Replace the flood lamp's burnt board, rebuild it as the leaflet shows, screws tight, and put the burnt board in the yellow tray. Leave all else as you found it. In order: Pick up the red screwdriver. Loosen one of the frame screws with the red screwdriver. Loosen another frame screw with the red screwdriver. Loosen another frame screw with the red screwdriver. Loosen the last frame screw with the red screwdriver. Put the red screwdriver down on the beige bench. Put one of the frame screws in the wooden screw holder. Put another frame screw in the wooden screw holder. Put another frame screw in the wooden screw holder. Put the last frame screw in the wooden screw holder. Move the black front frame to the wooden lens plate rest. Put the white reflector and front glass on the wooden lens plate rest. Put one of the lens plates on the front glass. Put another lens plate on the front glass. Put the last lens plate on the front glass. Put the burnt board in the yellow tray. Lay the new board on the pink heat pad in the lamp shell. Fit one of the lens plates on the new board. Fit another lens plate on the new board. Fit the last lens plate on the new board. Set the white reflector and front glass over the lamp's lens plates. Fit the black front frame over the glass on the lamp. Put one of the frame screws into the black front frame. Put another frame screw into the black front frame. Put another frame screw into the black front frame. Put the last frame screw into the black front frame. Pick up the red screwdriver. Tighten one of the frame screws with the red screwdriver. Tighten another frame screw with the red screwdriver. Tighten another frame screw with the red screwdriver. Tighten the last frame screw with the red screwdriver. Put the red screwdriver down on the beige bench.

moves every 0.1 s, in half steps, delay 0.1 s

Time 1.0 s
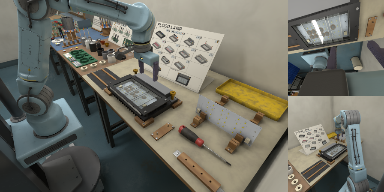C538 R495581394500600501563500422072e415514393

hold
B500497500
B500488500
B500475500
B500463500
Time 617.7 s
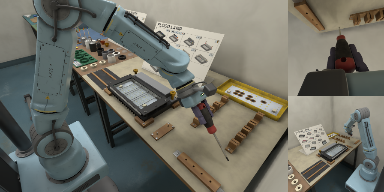C538 R543593333546571447575501566031e450514357

R487540519e507508522
R480542525498500499500e506508524
R478548524500500500500
R479554522
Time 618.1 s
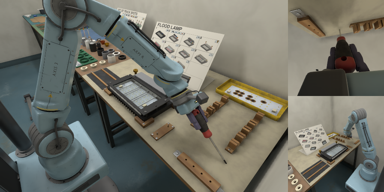C538 R540602336548570447574500568031e452515362

R482556519
R486558516
R489558513
R491548507
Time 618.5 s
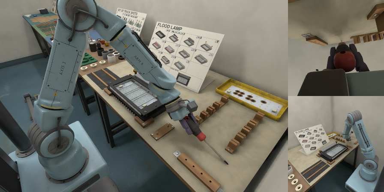C538 R537614340548570447574500568032e455519369

R494538504
R497530503
R499520502
R500510500
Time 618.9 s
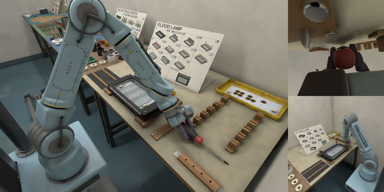C538 R536621342548570448574500567032e459523375

R501506498501500503510
R501504498501500503509
hold
hold
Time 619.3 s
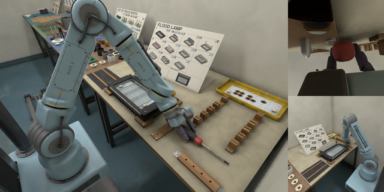C538 R536622342548571447574501567042e460524376

hold
hold
hold
hold
R494494500
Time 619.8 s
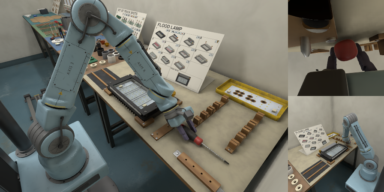C538 R536622342547571448574500567041e460524376

R489488502500500500531
R483476511
R482462519
R482442521
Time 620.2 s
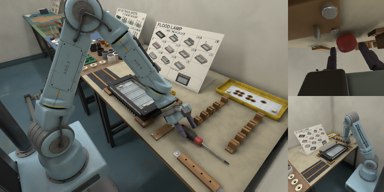C538 R533618343547571448574500567059e457521374

R484426520
R487416519
R489416519
R489422517
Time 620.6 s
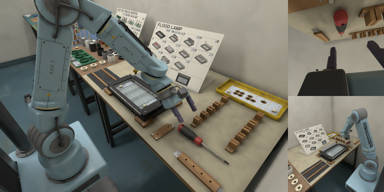C538 R530602347548571448574500568072e446514364

R488430515
R491448512
R495468507
R499486504
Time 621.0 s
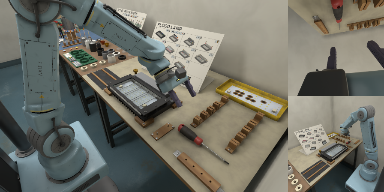C538 R527588350548571448574500568072e438510356

hold
hold
hold
hold
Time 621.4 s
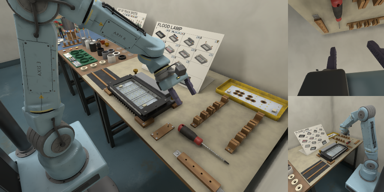C538 R527587351547571448574501568072e437509356

hold
hold
hold
hold
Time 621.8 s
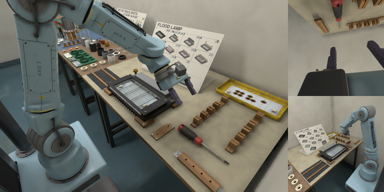C538 R527587351547571448574501568072e437509356

done
